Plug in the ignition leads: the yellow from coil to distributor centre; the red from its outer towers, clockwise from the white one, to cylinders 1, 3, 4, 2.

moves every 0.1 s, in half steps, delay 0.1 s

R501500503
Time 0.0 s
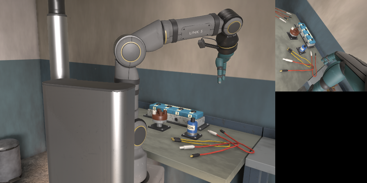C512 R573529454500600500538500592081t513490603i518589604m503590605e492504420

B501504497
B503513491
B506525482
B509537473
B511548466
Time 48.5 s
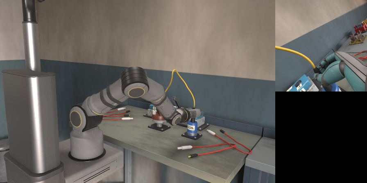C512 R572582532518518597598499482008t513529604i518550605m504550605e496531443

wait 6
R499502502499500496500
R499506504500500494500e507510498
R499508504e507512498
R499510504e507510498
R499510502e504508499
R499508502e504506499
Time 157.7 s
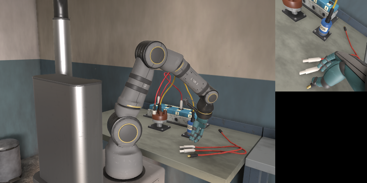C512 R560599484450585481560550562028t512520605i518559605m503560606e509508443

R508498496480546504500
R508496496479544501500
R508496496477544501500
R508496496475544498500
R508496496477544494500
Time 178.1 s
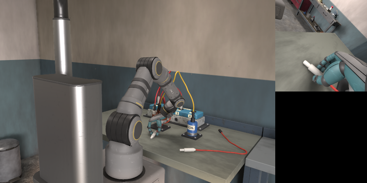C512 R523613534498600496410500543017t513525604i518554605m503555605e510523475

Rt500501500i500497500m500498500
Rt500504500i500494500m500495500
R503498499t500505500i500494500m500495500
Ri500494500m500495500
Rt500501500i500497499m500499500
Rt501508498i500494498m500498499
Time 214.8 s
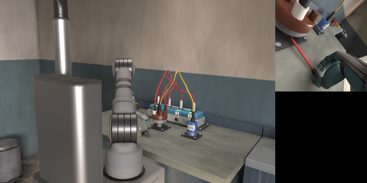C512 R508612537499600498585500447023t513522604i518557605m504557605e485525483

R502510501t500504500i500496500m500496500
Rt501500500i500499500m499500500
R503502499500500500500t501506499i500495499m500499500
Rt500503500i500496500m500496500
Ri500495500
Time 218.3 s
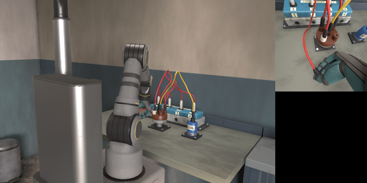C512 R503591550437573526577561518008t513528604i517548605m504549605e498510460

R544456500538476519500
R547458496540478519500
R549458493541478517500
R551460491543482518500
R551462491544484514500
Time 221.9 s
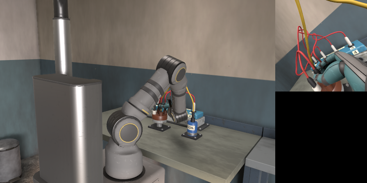C512 R534581556430511571571501570008t513528604i518548605m504549605e529522454

R500508500
R500510500
R500510500
hold
hold
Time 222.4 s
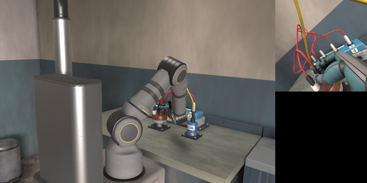C512 R534583556430511571571500570008t513528604i519548605m504550605e530523455

hold
R502500501
hold
hold
hold
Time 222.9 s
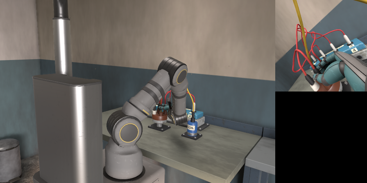C512 R534584556430511571571501570008t513528604i519548605m504549605e530523455

R500504500t502521492i498487495m500494497e506504496
R500508500t504532483i498479490m500489495
R498510499t505537478i498475487m500487494
R498512499i499474486m500487493
R499512497
R499514497
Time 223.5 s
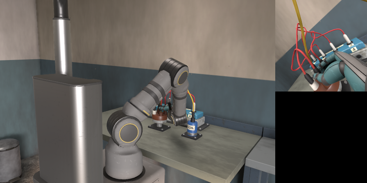C512 R534585556430511571571500570007t514530604i517549605m504549605e531524455

R498514499
R498514499
R500516500
R500518500
R500518500
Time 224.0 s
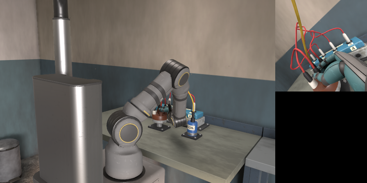C512 R534586556430510571571499570007t515530604i518549605m504549605e532526456

R500516500496500501500
R502504501
R502492501
R502490501
hold
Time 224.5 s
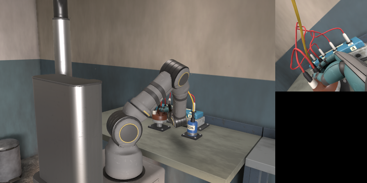C512 R534586556430511571571500570007t514530604i517548605m504549605e531525455

hold
hold
R502498501t504529486i499479490m500490496
R502500501t501511497i500493498m500496499
Rt500499500i500501500m500501500
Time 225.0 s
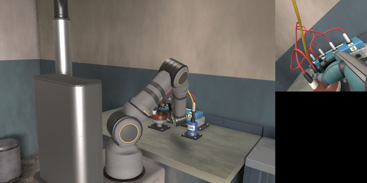C512 R534586556430512571571501570007t513529604i518548605m503549605e531524455

hold
Rt500499499i500502499m500502499
Rt500499500i500502500m500503500
Rt500496500i500506500m500506500
Rt500496500
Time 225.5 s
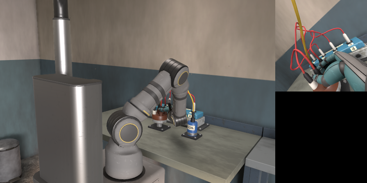C512 R534586556430511571571501570014t512526604i517551605m503552605e531525455

Ri500504500m500503500
hold
R507498492
R515494480
R526488458t500500501
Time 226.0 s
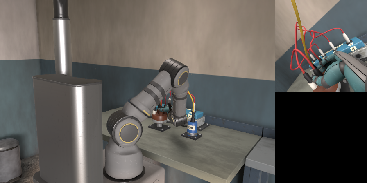C512 R535586555430511571571501570021t512522604i517556605m503556605e531524454

R534482435
R532476416
R522474400
R511472390t500494500i500506500m500506501
R499470386t500491500i500509500m500509501
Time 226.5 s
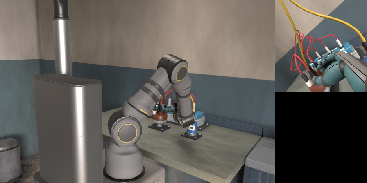C512 R540582540430512571572501570022t512522605i517556605m503556605e526517446

R490470389
R485472396
R482474412
R484478432
R488484454
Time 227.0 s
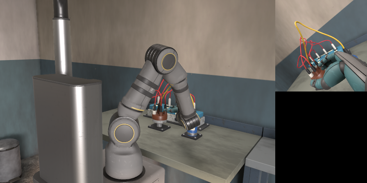C512 R538576519431512571572501570039t512514605i517565605m503565606e515509439

R493492475
hold
hold
hold
hold
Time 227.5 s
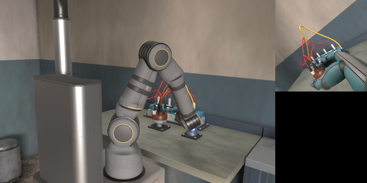C512 R537574514430512571571501570039t512514605i517565605m503565606e512508438

hold
hold
hold
hold
hold
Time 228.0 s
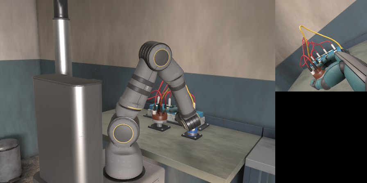C512 R537574514430512571571501570039t512514605i517565605m503565606e512509438

hold
hold
hold
hold
hold
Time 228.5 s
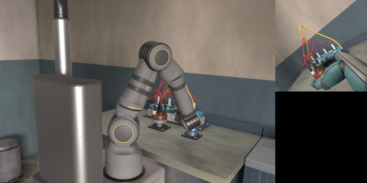C512 R537574514430512571571501570039t512514605i517565605m503565606e512509438

done
